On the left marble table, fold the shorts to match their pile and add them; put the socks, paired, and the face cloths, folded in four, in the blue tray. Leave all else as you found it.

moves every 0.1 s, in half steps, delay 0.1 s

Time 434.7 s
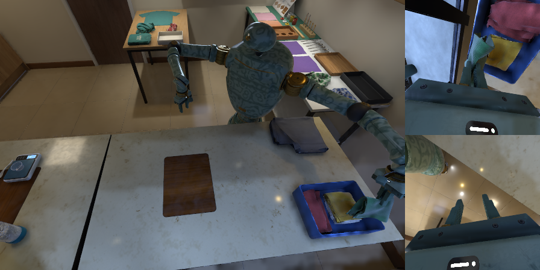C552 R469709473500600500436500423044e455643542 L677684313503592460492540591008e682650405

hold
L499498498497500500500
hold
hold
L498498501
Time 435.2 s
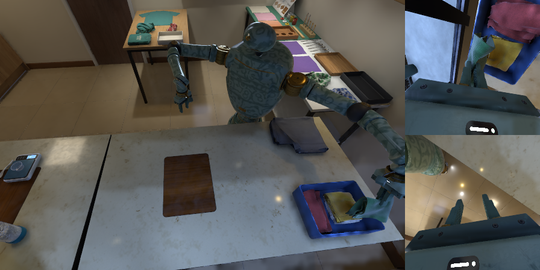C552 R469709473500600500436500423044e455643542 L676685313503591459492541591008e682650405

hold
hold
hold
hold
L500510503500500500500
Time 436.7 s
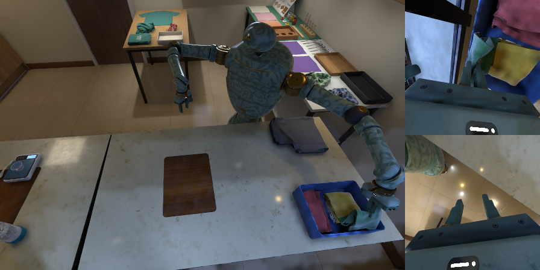C552 R469710473500600500436500423044e455643542 L676705306504589454492546588008e680654404

L499534528508500501500
L496530538511500502500
L497530542513500500500
L495528544514500502500
L497528542514500502500
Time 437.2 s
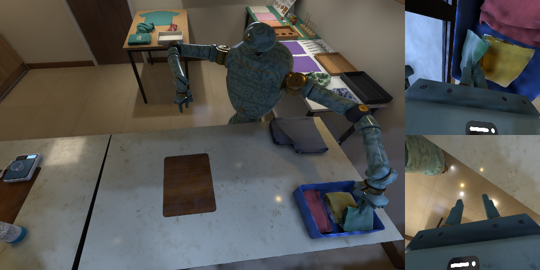C552 R469709473500600500436500423044e455643542 L675716315504592462492538592008e683652407

L497528542514500502500
L497528542514500502500
L495528544516500501500
L495528544517500502500
L496524541517500502500
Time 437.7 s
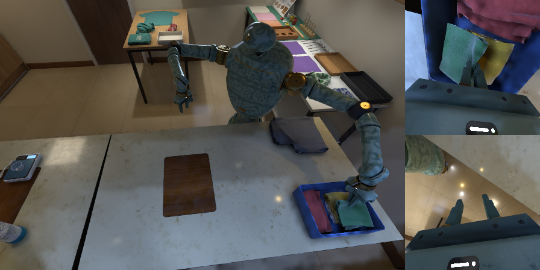C552 R469709473500600500436500423044e455643542 L674723326503596474491527596008e685650409

L498522537514500502500
L497516530511500502500
L498512521508500501500
L500506513507500500500
hold
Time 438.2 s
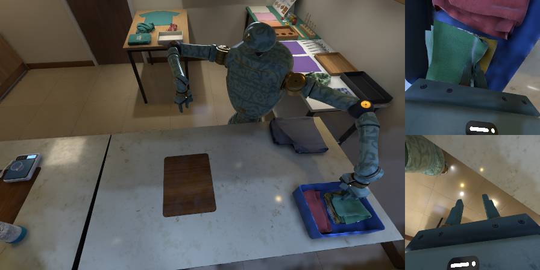C552 R469709473500600500436500423044e455643542 L674728334501599483491517598008e686650410

L500500500503500500500
L500498500
hold
hold
hold
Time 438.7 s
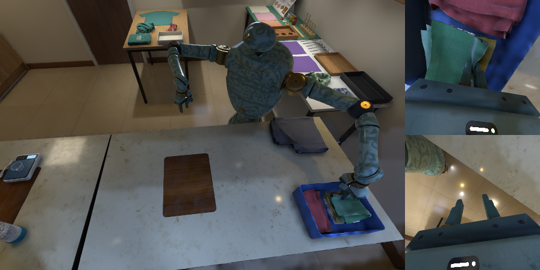C552 R469709473500600500436500423044e455643542 L674728334501599484491516598008e686650410

L501500502
hold
hold
L501500502
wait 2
L500496503
L500494503500500500510
L500496507500500500506
L498500511500500500510
L500502513
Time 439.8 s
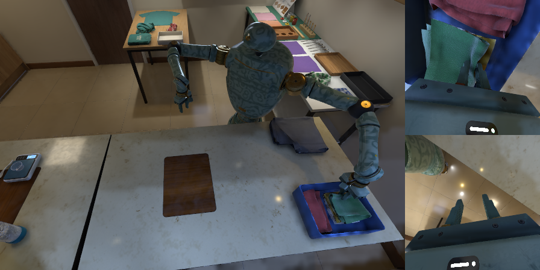C552 R469709473500600500436500423044e455643542 L674728334501599484491516598014e686649410

L501500514501500502528
L499500516
L498500514
hold
hold
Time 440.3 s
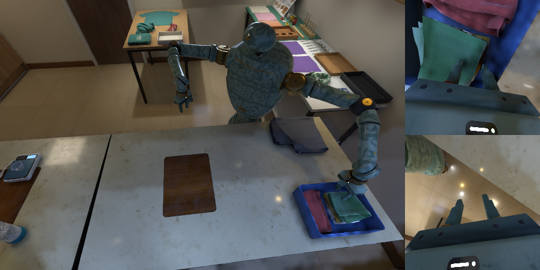C552 R469709473500600500436500423044e455643542 L674728338501599484491516598042e688647413

hold
hold
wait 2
L501486502
L501468502499500498503
L500450503
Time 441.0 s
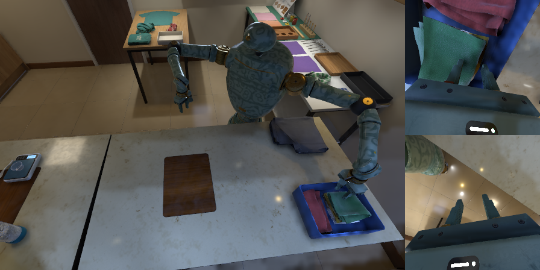C552 R469709473500600500436500423044e455643542 L674726338501599484491516598042e688647413

L499440506
L499434506
L498432504
L496432505
L492436506
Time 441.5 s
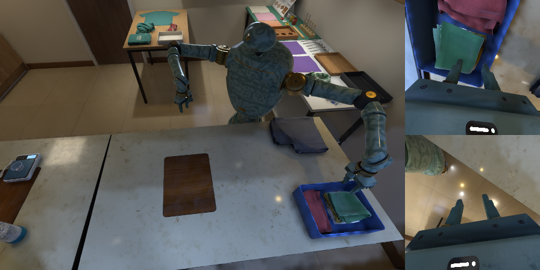C552 R469709473500600500436500423044e455643542 L673710339502599484491516598045e690642417

L492448506
L495464504
L498480501501500502500
hold
hold
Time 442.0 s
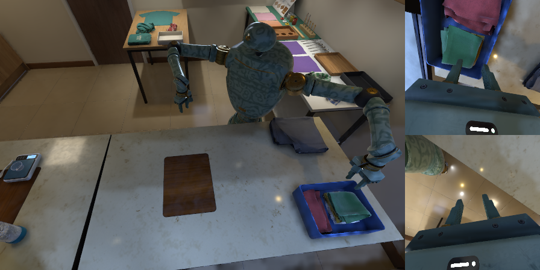C552 R469709473500600500436500423044e455643542 L672699340501599484491516598045e691640418

hold
L494494512500496500503
L486488525500492500509
L479478538500486500500e512482526
L472474546498482501507e513478530
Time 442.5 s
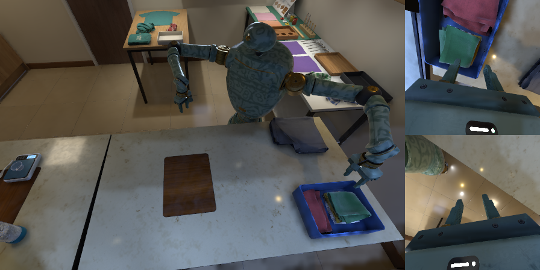C552 R469709473500600500436500423044e455643542 L670698343502599484487516598054e691638420

L470472550500480503500e512470536
L469472553500480503506e508472531
L469470553500480503500
L469470553500480503507
L469472553500478503500
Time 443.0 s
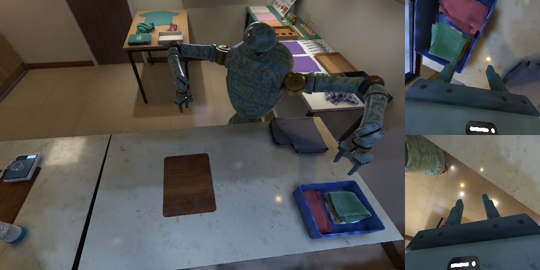C552 R469709473500600500436500423044e455643542 L662690357503598483469517593074e694631429

L470472550500480503503
L476478541501484502500
L483484530501488502500
L490492517
L496496505
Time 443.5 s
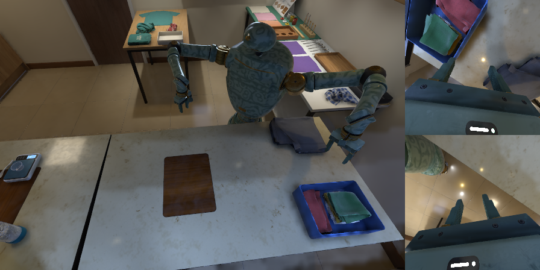C552 R469709473500600500436500423044e455643542 L656685368505598483455517588077e694623436

hold
hold
hold
hold
hold
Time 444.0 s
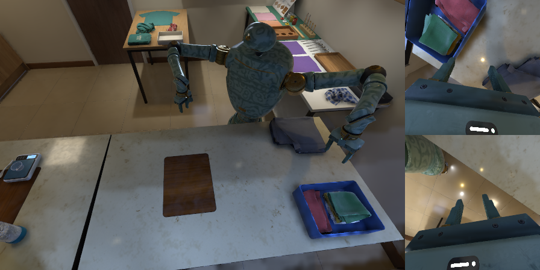C552 R469709473500600500436500423044e455643542 L655684367505598483455517588077e694623436

hold
hold
hold
hold
hold
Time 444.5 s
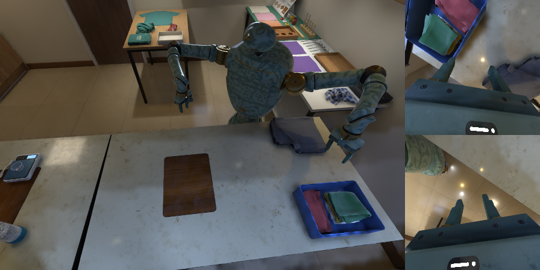C552 R469709473500600500436500423044e455643542 L655684367505599483455517588077e694623436

done
